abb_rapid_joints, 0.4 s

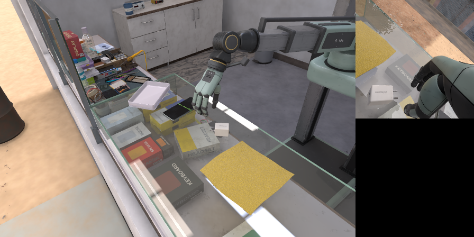R joints 13 99 111 111 17 -66 -29, 752 -100 91, 0 0 -100, 97 23 -1, 38, tips 15 21 124, 21 73 126, 4 73 125, -12 74 122. Torso joints 605. Camera 1183 425 591, -39 -68 -62, -83 55 -9
MoveAbsJ [13.1,99.2,111.4,111.4,16.9,-66.4,-28.8], vmax, fine, tool0;
g_MoveTo 37.5;
Set_thumb [15.0,20.8,124.5];
Set_index [20.9,73.3,125.6];
Set_middle [4.1,73.4,125.4];
Set_ring [-12.4,74.0,121.7];
Set_torso [605.3];

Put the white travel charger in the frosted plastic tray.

MoveAbsJ [13.3,98.3,117.2,117.2,28.1,-74.0,-50.4], vmax, fine, tool0;
g_MoveTo 57.9;
Set_thumb [15.0,10.8,124.5];
Set_index [20.9,82.8,125.6];
Set_middle [4.1,82.9,125.4];
Set_ring [-12.4,83.4,121.7];
